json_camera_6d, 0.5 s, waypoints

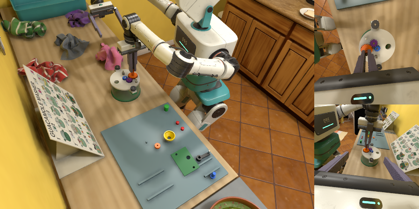R -235 -388 1187, 46 87 -16, -84 38 -39, 128. L -125 -182 1147, -6 66 75, -85 36 -38, 9. Base. Camera 893, 6 -66 -75
{"right": {"position": [-0.235, -0.388, 1.187], "rotation": [0.281, -0.316, -0.906, -0.840, 0.376, -0.391], "gripper": 0.128}, "left": {"position": [-0.125, -0.182, 1.147], "rotation": [0.523, 0.662, -0.537, -0.850, 0.362, -0.382], "gripper": 0.009}, "base": [0.000, 0.000, 0.000]}

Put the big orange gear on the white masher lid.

{"right": {"position": [-0.235, -0.388, 1.187], "rotation": [0.280, -0.316, -0.907, -0.840, 0.377, -0.391], "gripper": 0.128}, "left": {"position": [-0.125, -0.181, 1.147], "rotation": [0.522, 0.662, -0.538, -0.851, 0.363, -0.380], "gripper": 0.026}, "base": [0.000, 0.000, 0.000]}
